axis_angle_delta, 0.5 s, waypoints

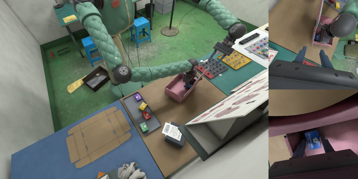R 828 33 27, 17 -1 -99, -4 -100 0, 51. L 893 152 235, -11 -50 -86, -99 5 10, 46. Base. Camera 990 -685 905, -45 37 -81, 73 68 -9

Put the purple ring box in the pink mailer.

right position: 0.0 -0.2 2.5
left position: 0.0 0.0 0.0
base: 0.0 0.0 0.0
